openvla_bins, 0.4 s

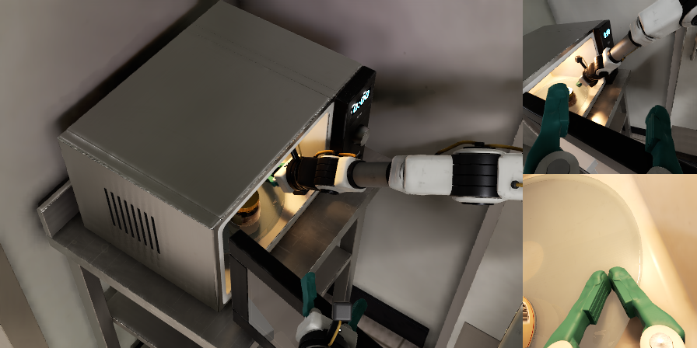R 16 -2 1608, -62 -1 78, 62 -62 48, 0. L 105 176 1107, 20 -63 75, 87 47 16, 72. Camera 1253, 0 -64 -77

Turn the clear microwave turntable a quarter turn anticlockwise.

128 128 128 128 129 129 0 128 128 128 128 128 128 255
